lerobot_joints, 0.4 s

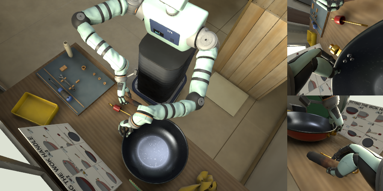R joints 102 49 -90 114 -150 55 -84, 532 34 66, -8 47 -88, 99 16 0, 23, tips 13 21 104, 18 56 105, 3 57 105. L joints 76 37 -31 75 86 -92 -31, 701 139 82, 46 28 -84, -11 96 26, 0, tips 13 -34 103, 18 -43 105, 3 -43 103. Torso joints 129. Base. Camera 905 305 1070, -39 -20 -90, -55 83 6
{"right_j1.pos": 102.2, "right_j2.pos": 49.4, "right_j3.pos": -89.5, "right_j4.pos": 113.7, "right_j5.pos": -150.3, "right_j6.pos": 54.6, "right_j7.pos": -84.4, "right_grip.pos": 28, "right_thumb_x.pos": 12.7, "right_thumb_y.pos": 21.1, "right_thumb_z.pos": 104.5, "right_index_x.pos": 17.5, "right_index_y.pos": 55.9, "right_index_z.pos": 104.8, "right_middle_x.pos": 2.5, "right_middle_y.pos": 56.6, "right_middle_z.pos": 105.5, "left_j1.pos": 75.9, "left_j2.pos": 36.5, "left_j3.pos": -31.3, "left_j4.pos": 75.0, "left_j5.pos": 86.0, "left_j6.pos": -91.5, "left_j7.pos": -31.3, "left_grip.pos": 0, "left_thumb_x.pos": 12.6, "left_thumb_y.pos": -34.2, "left_thumb_z.pos": 103.2, "left_index_x.pos": 17.8, "left_index_y.pos": -42.7, "left_index_z.pos": 104.6, "left_middle_x.pos": 3.4, "left_middle_y.pos": -43.4, "left_middle_z.pos": 103.1, "t1.pos": 129.3, "forward.pos": 0.0, "left.pos": 0.0, "turn_left.pos": 0.0}

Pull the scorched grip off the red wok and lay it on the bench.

{"right_j1.pos": 95.2, "right_j2.pos": 47.7, "right_j3.pos": -89.3, "right_j4.pos": 112.5, "right_j5.pos": -157.6, "right_j6.pos": 51.1, "right_j7.pos": -81.5, "right_grip.pos": 10, "right_thumb_x.pos": 14.7, "right_thumb_y.pos": 42.0, "right_thumb_z.pos": 97.5, "right_index_x.pos": 17.5, "right_index_y.pos": 43.9, "right_index_z.pos": 100.8, "right_middle_x.pos": 3.5, "right_middle_y.pos": 47.6, "right_middle_z.pos": 102.5, "left_j1.pos": 75.8, "left_j2.pos": 36.6, "left_j3.pos": -31.3, "left_j4.pos": 75.2, "left_j5.pos": 85.9, "left_j6.pos": -91.5, "left_j7.pos": -31.2, "left_grip.pos": 1, "left_thumb_x.pos": 20.1, "left_thumb_y.pos": -75.1, "left_thumb_z.pos": 72.1, "left_index_x.pos": 14.8, "left_index_y.pos": -16.5, "left_index_z.pos": 87.5, "left_middle_x.pos": 5.5, "left_middle_y.pos": -23.3, "left_middle_z.pos": 87.8, "t1.pos": 129.4, "forward.pos": 0.1, "left.pos": 0.0, "turn_left.pos": 0.0}
